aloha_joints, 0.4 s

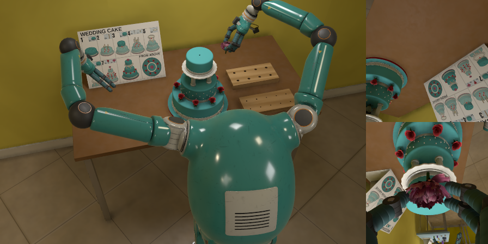R joints 149 60 -103 79 -36 72 41, 555 -46 1084, -1 50 -87, -100 -2 -1, 45, tips 0 -31 145, 12 31 147, -12 31 147. L joints 90 118 -56 83 -55 87 42, 449 540 1026, 25 -24 -94, 69 72 0, 126, tips 0 102 126, 12 -101 129, -12 -102 128. Torso joints 371. Base. Camera -754 281 2104, 65 -6 -76, -10 -99 0
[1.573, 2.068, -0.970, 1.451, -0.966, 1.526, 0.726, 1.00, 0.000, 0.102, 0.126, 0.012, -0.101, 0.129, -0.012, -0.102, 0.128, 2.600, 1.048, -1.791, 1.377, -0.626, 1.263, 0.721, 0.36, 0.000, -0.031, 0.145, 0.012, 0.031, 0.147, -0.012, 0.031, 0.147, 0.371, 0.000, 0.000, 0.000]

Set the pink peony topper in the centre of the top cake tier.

[1.574, 2.068, -0.969, 1.451, -0.965, 1.527, 0.727, 1.00, 0.000, 0.102, 0.125, 0.012, -0.103, 0.129, -0.012, -0.102, 0.129, 2.597, 0.768, -1.712, 1.109, -0.597, 1.342, 0.721, 0.24, 0.000, -0.023, 0.143, 0.012, 0.025, 0.145, -0.012, 0.023, 0.145, 0.371, 0.000, 0.000, 0.000]
